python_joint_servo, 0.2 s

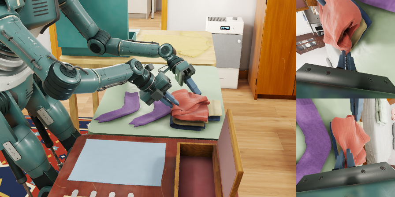R joints 53 20 -83 85 -163 50 -20, 560 10 795, 65 30 -70, 71 10 70, 8. L joints 28 13 -18 68 52 -45 22, 636 131 790, 64 -52 -57, -11 67 -74, 4. Torso joints 404. Base. Camera 699 -1235 1414, -17 89 -43, 98 18 0
right.servo_j([0.917, 0.341, -1.450, 1.478, -2.843, 0.872, -0.346])
right.gripper.move(0.008)
left.servo_j([0.481, 0.224, -0.312, 1.188, 0.915, -0.782, 0.379])
left.gripper.move(0.004)
torso.move(0.404)
base.move(0.000, 0.000, 0.000)

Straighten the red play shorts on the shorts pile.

right.servo_j([0.917, 0.340, -1.451, 1.476, -2.841, 0.870, -0.347])
right.gripper.move(0.004)
left.servo_j([0.508, 0.219, -0.314, 1.182, 0.904, -0.799, 0.398])
left.gripper.move(0.000)
